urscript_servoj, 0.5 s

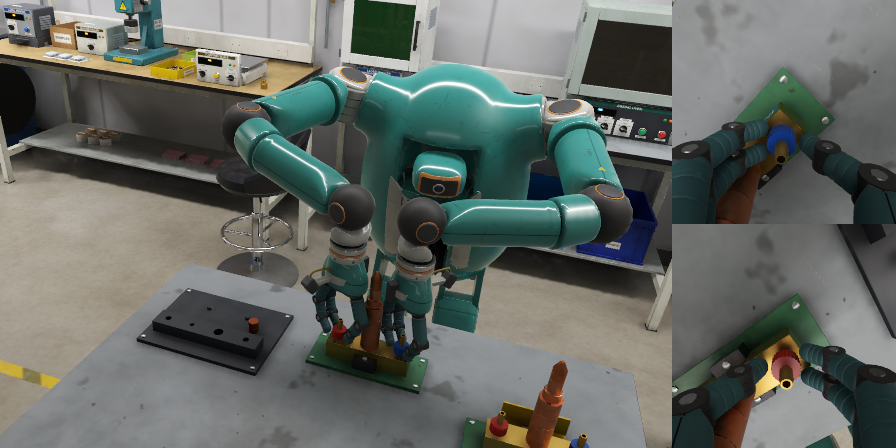R joints 95 42 -79 87 -89 83 6, 507 -82 59, 0 -1 -100, -52 -85 1, 27, tips 0 -22 146, 12 21 147, -12 22 146. L joints 90 32 -69 80 -97 91 106, 508 28 60, 0 0 -100, 76 65 -1, 26, tips 0 22 145, 12 -21 147, -12 -21 146. Torso joints 469. Base. Camera 1267 120 681, -85 -25 -47, -31 95 6
servoj([1.6533, 0.7369, -1.3774, 1.5121, -1.5614, 1.4500, 0.1008]) # right
rq_move(200) # right
set_thumb([0.000, -0.022, 0.146]) # right
set_index([0.012, 0.021, 0.147]) # right
set_middle([-0.012, 0.022, 0.146]) # right
servoj([1.5752, 0.5646, -1.1957, 1.4012, -1.6868, 1.5821, 1.8546]) # left
rq_move(202) # left
set_thumb([0.000, 0.022, 0.145]) # left
set_index([0.012, -0.021, 0.147]) # left
set_middle([-0.012, -0.021, 0.146]) # left
set_torso([0.469])
set_base([0.000, 0.000, 0.0000])

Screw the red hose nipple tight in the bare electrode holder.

servoj([1.6635, 0.7343, -1.3984, 1.5002, -1.5445, 1.4376, 0.4256]) # right
rq_move(253) # right
set_thumb([0.000, -0.003, 0.139]) # right
set_index([0.012, 0.005, 0.142]) # right
set_middle([-0.012, 0.006, 0.143]) # right
servoj([1.5804, 0.5611, -1.2102, 1.3900, -1.6770, 1.5729, 1.5248]) # left
rq_move(255) # left
set_thumb([0.000, 0.001, 0.137]) # left
set_index([0.012, -0.004, 0.141]) # left
set_middle([-0.012, -0.005, 0.141]) # left
set_torso([0.470])
